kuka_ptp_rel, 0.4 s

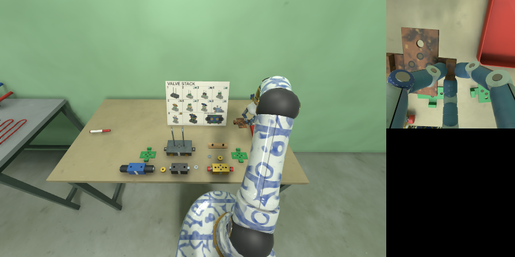R joints 13 40 -12 77 12 60 92, 599 -181 148, 10 2 -100, -48 -88 -7, 9, tips 0 -13 147, 12 6 146, -10 5 145. Torso joints 569. Base. Head 0 48. Camera 19 151 732, 67 0 -74, 0 -100 0

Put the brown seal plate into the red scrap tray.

PTP_REL {A1 6.29, A2 9.26, A3 -3.87, A4 -9.70, A5 5.89, A6 -0.86, A7 10.56}
GRIP(0.0)
